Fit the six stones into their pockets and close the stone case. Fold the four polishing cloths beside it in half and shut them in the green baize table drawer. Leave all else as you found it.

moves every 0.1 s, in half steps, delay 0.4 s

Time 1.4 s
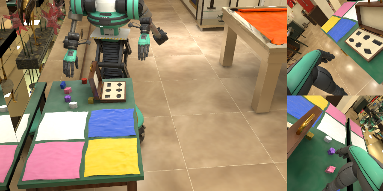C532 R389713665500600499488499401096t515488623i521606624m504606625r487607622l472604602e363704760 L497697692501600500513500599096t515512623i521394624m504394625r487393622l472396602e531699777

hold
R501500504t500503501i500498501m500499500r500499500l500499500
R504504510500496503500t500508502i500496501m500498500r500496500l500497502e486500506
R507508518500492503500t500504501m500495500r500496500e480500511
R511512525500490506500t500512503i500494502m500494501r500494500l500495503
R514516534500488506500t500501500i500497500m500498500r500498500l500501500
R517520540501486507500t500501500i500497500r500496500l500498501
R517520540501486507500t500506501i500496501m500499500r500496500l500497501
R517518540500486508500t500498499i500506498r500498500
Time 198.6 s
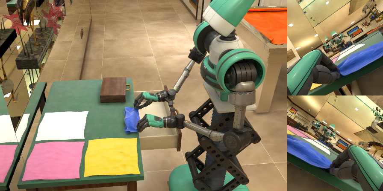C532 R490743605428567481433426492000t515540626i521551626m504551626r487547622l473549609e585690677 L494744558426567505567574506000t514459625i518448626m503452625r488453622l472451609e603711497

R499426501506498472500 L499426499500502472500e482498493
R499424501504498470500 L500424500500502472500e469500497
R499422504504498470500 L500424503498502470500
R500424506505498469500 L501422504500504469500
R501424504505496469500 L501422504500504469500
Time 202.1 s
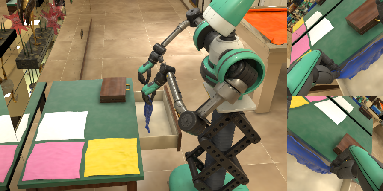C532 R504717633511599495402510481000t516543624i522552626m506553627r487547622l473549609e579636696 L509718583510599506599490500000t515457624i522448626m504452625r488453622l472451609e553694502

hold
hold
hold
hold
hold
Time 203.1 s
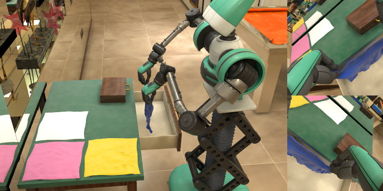C532 R504717633512599495402511481000t516543624i522552626m506553627r487547622l473549609e579636696 L509717583510599506599490500000t515457624i522448626m504452625r488453622l472451609e553694502

hold
hold
hold
hold
hold
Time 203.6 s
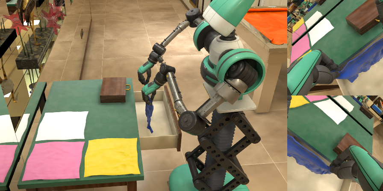C532 R504717633512599495402511481000t516543624i522552626m506553627r487547622l473549609e579636696 L509717583510599506599490500000t515457624i522448626m504452625r488453622l472451609e553694502

hold
R499506499 L499506499
R496514499 L496514499
R493524499 L492526497
R490532499 L489534497501500499500
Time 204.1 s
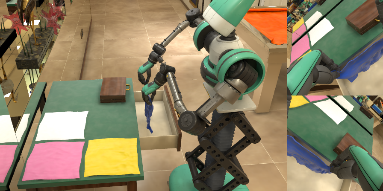C532 R504717633512599495402511481000t516543624i522552626m506553627r487547622l473549609e579636696 L509717583510599506599490500000t515457624i522448626m504452625r488453622l472451609e553694502

R490540499 L489540497
R492544500 L493542499
R506542500500500497500 L506542500501500499500
R521538501501500496500 L521538501500500497500
R531532503501500496500 L531534503500500494500
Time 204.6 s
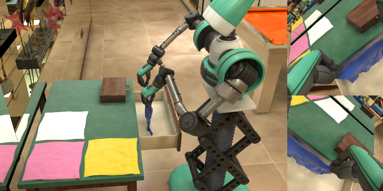C532 R502722632512599495402511481000t516543624i522552626m506553627r487547622l473549609e577641696 L507722583511599507599489500000t515457624i522448626m504452625r488453622l472451609e554694502

R535530504501500496500 L535530504
R535530504501500496500 L535530504501500496500
R537530503501500496500 L537530503e514508494
R537530503501500496500 L537530503500500494500
R535530504501500496500 L537530503
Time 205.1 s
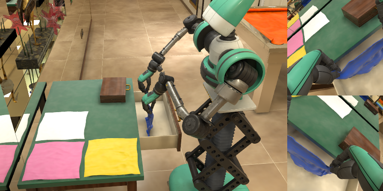C532 R506733633515599496403514481000t516543624i522552626m506553627r487547622l473549609e577646695 L511733583514599507599486500000t515457624i522447626m504452625r488453622l472451609e559698501

R535532504500498494500 L535532504500502494500
R537530503500498494500 L534530503
R535530504501500496500 L534530503500500494500
R535530504501500496500 L535530504
R535530504501500496500 L535532504500500494500
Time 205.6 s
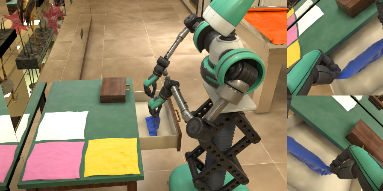C532 R514740634518598497403517481000t516544624i522552626m506553627r487547622l473549609e577645696 L519741584517598507599483500000t515457624i522447626m504452625r488453622l472451609e563700500

R537530503501500496500 L537530503
R537532503501500496500 L537530503500500494500
R534530503501500496500 L534528503
R528526503501500496500 L528526503500500497500
R523520503 L523520503500500497500
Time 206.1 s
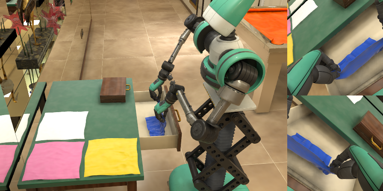C532 R524749635522597497404521481000t516544624i522552626m506553627r487547622l473549609e578646696 L529750585521597507598479500000t515457624i522447626m504452625r488453622l472451609e569704499

R517514503500498497500 L516514501e501500499
R511508500 L510508501
L504504499
hold
hold
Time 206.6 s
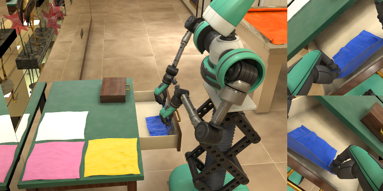C532 R532756636525597498405524481000t516544624i522552626m506553627r487547622l473549609e579648696 L537756586524597507597476500000t515457624i522447626m504452625r488453622l472451609e572705499

hold
R499500501
R494502500 L494502500500500497500
R490506499 L489504500
R480510497500500497500 L479508499
R472514497 L475512497500502497500
R467516496501500496500 L467516496
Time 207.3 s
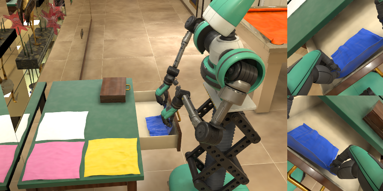C532 R533756636526597498405525480000t516544624i522552626m506553627r487547622l473549609e579648696 L538757586524597507597476500000t515457624i522447626m504452625r488453622l472451609e572705499

R466518497 L465518496500500497500
R466520497500500497500 L467520496500500497500
R466524497500500497500 L469522497500500497500
R469526497 L470524496500500497500
R472528497503500497500 L470526496500500497500
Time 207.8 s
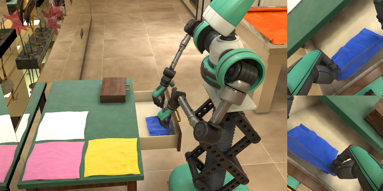C532 R526760635528596498406527480000t516544624i522552626m506553627r487547622l473549609e578656694 L532760585527596507596473499000t515457624i522447626m504452625r488453622l472451609e570704500

R473528496 L473528496500500497500
R473528496500500497500 L473528496500500497500
R475530497500500497500 L473528496
R475530497 L475528497
R475530497 L480532497
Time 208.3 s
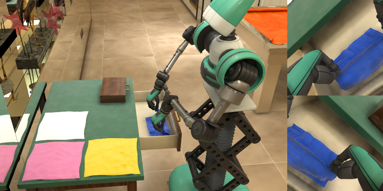C532 R519766634530595499406529480000t516544624i522552626m506553627r487547622l473549609e576664691 L525766584529595507596471499000t515457624i522447626m504452625r488453622l472451609e568704502

R477530497 L483532497500500500500
R480526497 L486528497
R483520497 L489522497e490496507
R490514499 L492516497500500500500
R494508500 L496508499
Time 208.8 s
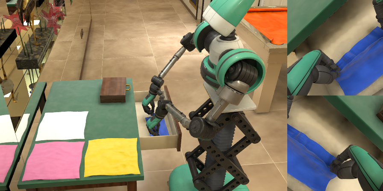C532 R512774633532595499407531480000t516544624i522552626m506553627r487547622l473549609e572675685 L518775583531595507595469499000t515457624i522447626m504452625r488453622l472451609e566703506

R497504500 L497504500
L500500500
hold
R500498500
L500500500
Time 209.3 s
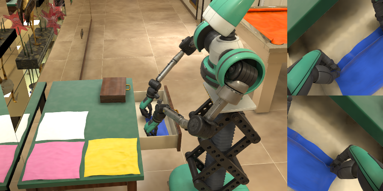C532 R509778633532595499407531480000t516544624i522552626m506553627r487547622l473549609e571678683 L515779583531595507595469499000t515457624i522447626m504452625r488453622l472451609e565703507

R497498500 L497500500
R494500500i497477489 L494500500t505465481i496524489
R490500499t503526487i498483493m498491494r500503500l499503500 L490498499t503475487i497517492m501504496r500497500l500497500
R487500499t500511496i499492497m498495497r500505500l500504500 L490498499t501489496i498508497m500500499r500496500l500496500
R489498500t500493500i500507500m498505498r500510500l499510501 L490498499t500506500i499495499m500491500r500494498l499491500
R492498500t500497500i501501499m500499498r500504500l500504500 L490500499t500504501i498500499m500496501r500495500l500495500
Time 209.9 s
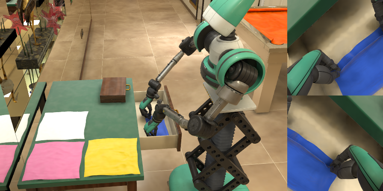C532 R508778632531595499407530480000t516544624i522552626m506553627r487547622l473549609e571678683 L515779583531595507595469499000t515457624i522448626m504452625r488453622l472451609e565703508

R493496499t500492500i500504498m500505499r500507500l500506500 L490496499t500510501i499494499m500490501r500492500l501494500
R493494499t500496500i500501499m500502500r500502500l501502500 L492494500t500505500i499498499m500496500r500495501l501497500
R493488499t500492500i500506500m500507500r500508500l500507500 L493488499t500508500i500493500m500493500r500492500l500493500
R493482499t500497500i500502500m500503500r500503500l500504500 L494482500t500502500i500499500m500499500r500497500l500497500
R496470499t500493500i500507500m500507500r500508500l500507500 L496472499t500506500i500494500m500495500r500493500l500493500
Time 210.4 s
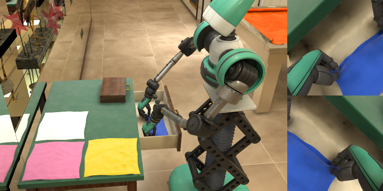C532 R505778632532595499407531480001t515539624i521556625m504555625r487555622l472557609e569679682 L512779583531595507595469499002t515461625i521444626m504444625r488445621l472443609e564702508

R500462500t500498500i500503500m500502500r500502500l500503500 L501462499t500502500i500498500m500498500r500498500l500497500
R504454501t500493500i500507500m500507500r500507500l500507500 L506454500t500507500i500493500m500493500r500493500l500492500
R508448500t500498500i500502500m500502500r500502500l500503500 L508448500t500502500i500498500m500498500r500498500l500498500
R508448500t500493500i500507500m500507500r500507500l500507500 L508448500t500506500i500493500m500494500r500494500l500494500
R507454501t500494500i500506500m500506500r500506500l500506500 L508454500t500506500i500494500m500494500r500494500l500494500
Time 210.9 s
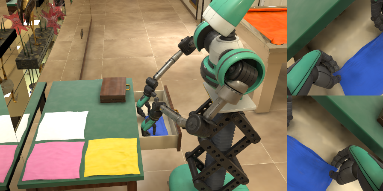C532 R504773632531595499407531480016t515531624i521562625m504563625r487563622l472565609e569677683 L511774582531595507595469499016t515469624i521438625m504438625r488437622l473436609e563701508

R506472500 L506472500
hold
hold
hold
R501484499500500503500t501499500i500501500m500501500r500501500l500501500 L500486500500500503500t500502500i500499500m500499500r500499500l500499500
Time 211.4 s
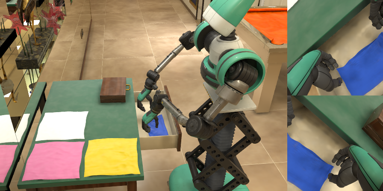C532 R506761632531595499407530480032t515523624i521571625m504571625r487571622l472574610e571670687 L513762583531595507595469499032t515476625i521430625m504430625r488429622l472427609e562701504

R504466499500502506500t501497500i500503500m500503500r500503500l500503500 L503468500500500506500i500498500m500498500r500498500l500498500e494494489
R510444499499502510500t500496500i500503500 L506444497499500510500t500503500i500496500m500497500r500497500l500497500e491492480
R513426496496500513500t500497500 L507426493500498514500i500498500m500498500r500498500e493492476
R514414486497500517500t500495500i500504500m500504500r501504500l500504500 L507414482500498517500t501505500i500495500m500495500r500495500l500495500
R514414469497502520500t500497500i500503500m500503500r501503500l500503500 L507416467500498520500t501502500i500498500m500498500r500498500l500498500
R511436441496502521500t500494500i500506500m500506500r500506500l500506500 L507438439500498523500t500507500i500494500m500494500r500494500l500494500
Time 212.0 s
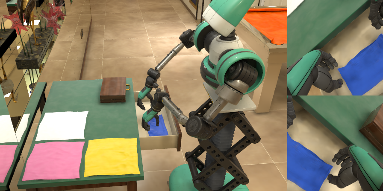C532 R506757632529596499406528481038t515521624i521574625m504574625r487574622l472576610e572664690 L513757583528596507596472499038t514479624i521427625m504427625r488426622l472424609e561700502

R505460418494502523500t500498500i500502500m500502500r500502500l500502500 L504462417499498524500t500502500i500498500m500498500r500498500l500498500
R502474404494502523500t500494500i500506500m500506500r500506500l501504500e484556482 L502476404499498524500t500507500i500494500m500494500r500494500l501496500e536476404
R499478401494502523500t500498500i500502500m500502500r500502500l500502500 L501480402500498523500t500502500i500498500m500498500r500498500l500499500
R499478401496502524500t500493500i500507500m500507500r500507500l500507499 L501482402500498523500t500507500i500494500m500494500r500493500l500493500
R504482402496502524500t500498500i500502500m500502500r500502500l500502500 L502482401500500523500t500502500i500498500m500498500r500498500l500497500
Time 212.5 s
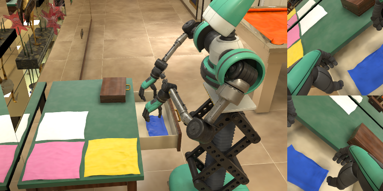C532 R509739626514599496403513481048t515515624i521578625m504579625r488579622l472581610e575654694 L514739576513599507599487500047t515484625i521422625m504422625r488422622l472419610e563698492

R502480404496502524500t500493500i500506500m500506500r500506499l500503500 L502482401500498523500t500507500i500493500m500493500r500494500l501497500
R498482402494502523500t500498500i500502500m500501500r500502499l500501500 L499484401500498523500t500502500i500498500m500498500r500498500l500499500e558440419
R492490402496502521500t500494500i500506500m500506500r500506500l500505498 L492492402499498521500t500506500i500494500m500494500r500494500l500495498e555434428
R487498402496502521500 L485498404499498521500l500495498e553434437
R483502404496500521500 L480502404500498523500e551436449
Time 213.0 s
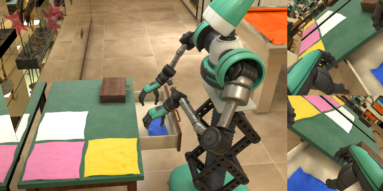C532 R508733598491599491402490483062t515508624i521585625m504586625r488586622l473588609e571678683 L513733548489599507599511502061t515491625i521415625m504415625r488414622l472412609e578687463

R480506404496500521500 L480508404499498521500
R478506405496502521500e484548414 L478508403499498521500
R478506405496502521500e484540411 L477508404500498520500
R478508405496502521500e485532412 L477510404500498520500
R478514405496502521500e488528412 L477516407500498520500
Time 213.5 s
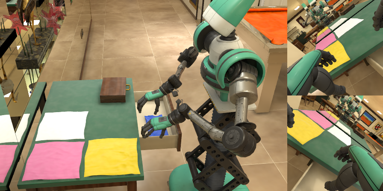C532 R505731573472595488406470485075t515502624i521592625m504592625r488592622l473590609e567697662 L510732523469595506595531503074t515498625i521409625m504409625r488408622l473409609e591671448

R475528411496500518500e490520417 L473528414500498517500
R476544422496500513500e491514424 L471544424500498514500
R477550441497500508500 L473550442
R480546458 L479544459500500506500
R486534475 L483530475
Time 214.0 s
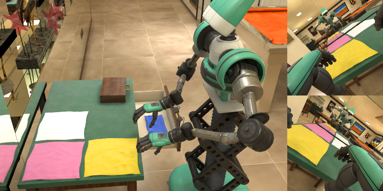C532 R499733550456589486412454487075t515502624i521592625m504592625r488592622l473590609e564705643 L504734501454589505589546504075t515498625i521408625m504408625r488408622l473409608e598661444

R491520486499500501500 L490518484500498503500
R497510494 L497508494
hold
L500500500
hold
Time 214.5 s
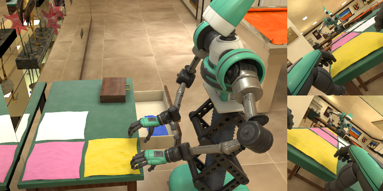C532 R493744535450585485415448488075t515502624i521592625m504592625r488592622l473590609e562707627 L497745486448585506585552504075t515498625i521408625m504408625r488408622l473409608e598666445

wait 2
R500504500 L501502501
R500508500 L500506500
R501514501 L500512500
R501516501 L500516500
R501518501 L501516501500502500500
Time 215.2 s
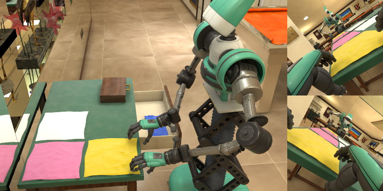C532 R492744535449585484416447488075t515502624i521592625m504592625r488592622l473590609e562707627 L497745485447585505585553505075t515498625i521408625m504408625r488408622l473409608e598666445

R500514500 L500514500
R500510500 L500510500
R500508500 L500506500
hold
hold
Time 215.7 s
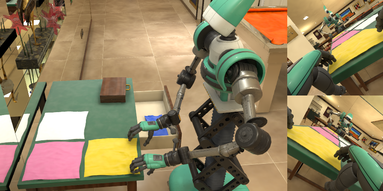C532 R493748535449585484416447488075t515502624i521592625m504592625r488592622l473590609e563707626 L497749486447585506585553504075t515498625i521408625m504408625r488408622l473409608e597669446

hold
L500500500
R500504500 L500504500
R500506500 L500506500
R501508501 L500508500
R500506500 L500506500
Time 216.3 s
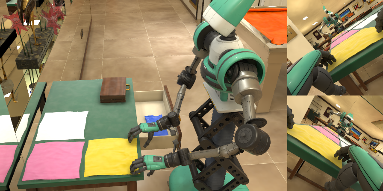C532 R493750535449585484416447488075t515502624i521592625m504592625r488592622l473590609e563707626 L497750486447585506585553504075t515498625i521408625m504408625r488408622l473409608e597669447

R499506501
R501504501m500499500 L503504500
R507504501 L510504501
R510504501 L514504503
R513502501m500497500 L517502503m500503500
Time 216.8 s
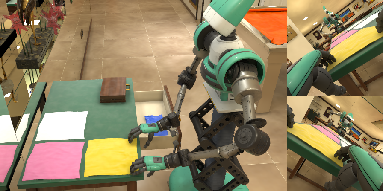C532 R493751535449585484416447488075t515502624i521592625m504593625r488592622l473590609e563707626 L497751486447584505585553504075t515498625i521408625m504408625r488408622l473409608e597670447

R516502501501500499500m500496500 L517502503m500504500
R516502501i499498500m500495500 L517502500m500505500
R514502503 L516502501i500502500
R514502503m500494501 L517502503m500505500
R516504501m500493501 L517504503m500506500
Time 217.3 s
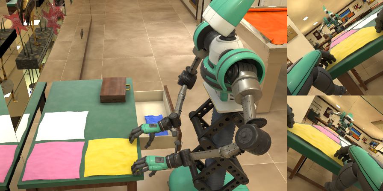C532 R495751535449585484416447488077t515502624i521593625m504595625r488593622l473590609e564708627 L500751486447585506585553504077t515498625i521407625m504406625r487408622l473409608e598669447

R516504501i500498501 L518504501
R516504501m500492500 L518502501m500506500
R516502501 L518502501m500507500
R516502501m500491499 L516504501
R517504503 L517504503
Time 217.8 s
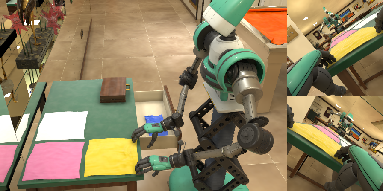C532 R498751535449585485416447488077t515502624i521593625m504595626r488593622l473590609e566708627 L504751486447584505585553504076t515498625i521408625m504406625r487408622l473409608e600668446

R514504503i501498500m500491499 L516504501m500508500
hold
hold
Lm501509500
Li500502501
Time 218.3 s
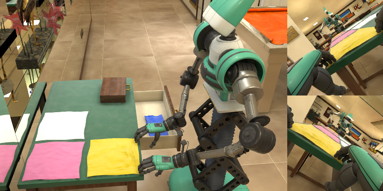C532 R501751536449585485416447488076t515502624i521592626m504593625r488593622l473590609e567709628 L507751487447584506585553504076t515498625i521408625m504406625r487408622l473408608e601667446

R503506500m500491500
R503508500i500500499 L503508500m500509499
R503510500 L503510500m500509499
Li499501500
R503510500 L503512500m500510500
R503512500m500490500
Ri499500501 L506510500i500501500
